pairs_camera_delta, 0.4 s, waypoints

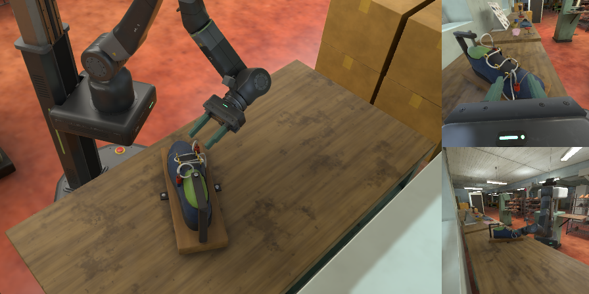R -53 -23 1158, -65 71 -27, -74 -51 44, 50. Camera 946, 3 -68 -74

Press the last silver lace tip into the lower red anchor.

position x=+31 y=-64 z=-23 rotation rx=+11.6 ry=+8.0 rz=-6.9
